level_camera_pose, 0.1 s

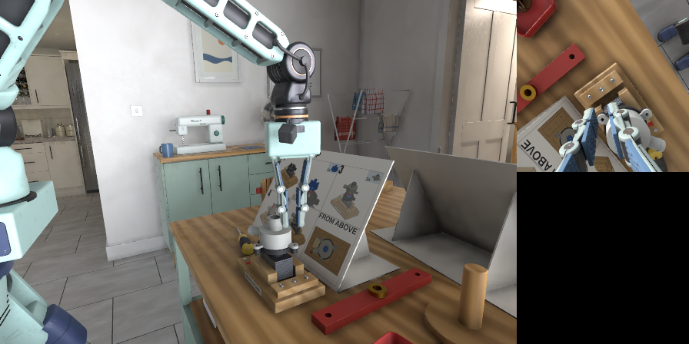R 58 198 533, -1 100 0, -100 -1 -8, 17. Base. Camera 374, -1 20 98, 100 4 0
R514549383499600500400499492017 B500500500

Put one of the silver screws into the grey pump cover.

R515562383499600500402499481017
